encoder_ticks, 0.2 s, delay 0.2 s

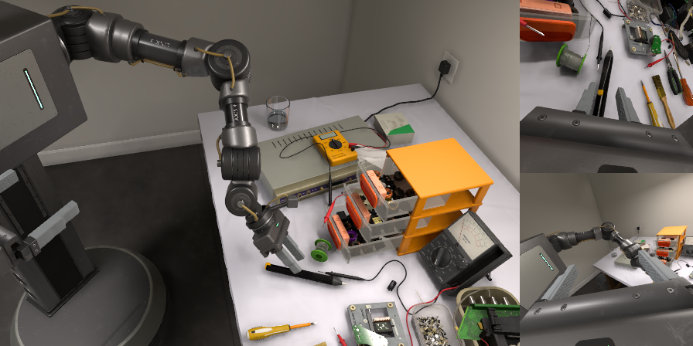R joints 58 44 -23 113 -57 36 -95, 467 -137 1205, -8 99 -7, 99 8 -7, 110. L joints 84 24 -118 81 -32 -38 -18, 720 213 799, 71 3 -71, 29 -92 25, 36. Torso joints 700. Camera 960 -313 1649, -39 60 -70, 84 54 -1
2712,2554,1790,3339,1404,2463,962,110,3009,2320,700,2966,1679,1615,1842,36,700

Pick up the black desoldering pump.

2712,2553,1789,3339,1404,2462,962,110,3008,2331,698,2984,1695,1607,1841,36,700
